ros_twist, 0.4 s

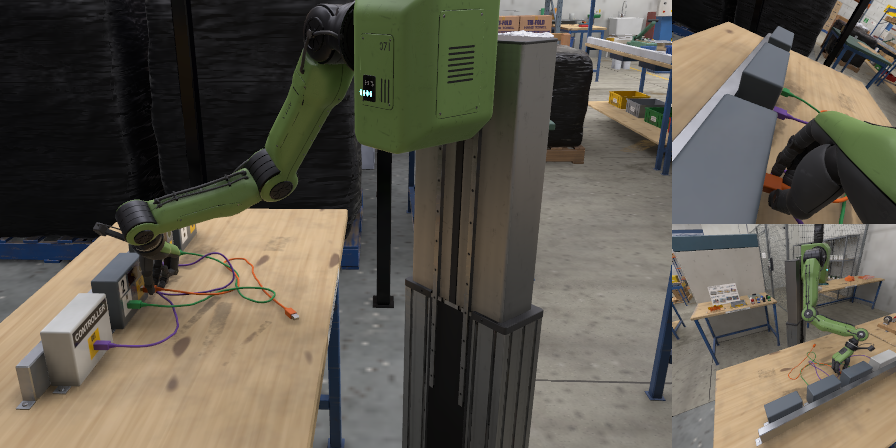R 339 -501 48, 10 -14 -99, -79 -62 1, 12, tips 15 32 125, 24 60 126, 7 58 126, -10 40 66. Base. Camera 757 746 645, -55 -76 -35, -80 60 -2

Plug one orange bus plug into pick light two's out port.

twist: {linear: {x: 0.011, y: -0.006, z: 0.002}, angular: {x: 0.01, y: 0.00, z: 0.00}}
gripper: {position: 0.000}
thumb: {thumb_x: 0.009, thumb_y: 0.065, thumb_z: -0.029}
index: {index_x: -0.005, index_y: -0.036, index_z: -0.014}
middle: {middle_x: -0.002, middle_y: -0.029, middle_z: -0.017}
ring: {ring_x: 0.000, ring_y: 0.001, ring_z: -0.010}
cmd_vel: {linear: {x: 0.000, y: 0.000}, angular: {z: 0.000}}
